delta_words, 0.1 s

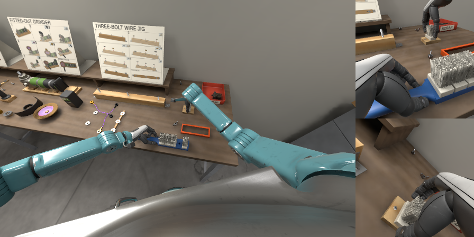R 65 540 480, 0 100 0, 17 0 99, 64, tips 15 8 124, 21 86 125, 4 86 126. L -121 570 275, 61 79 -10, -18 1 -98, 11, tips 17 -27 124, 16 -63 125, 7 -45 62. Base. Head -13 54. Camera 583, 0 81 58, 100 0 0

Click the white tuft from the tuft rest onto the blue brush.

R left 1 down 13 away 1 tipaway 0 close 1t500501500i500498500m500498500 L left 1 down 9 near 1 tipleft 1 close 11t502460481i507538479m500500500 B500500500
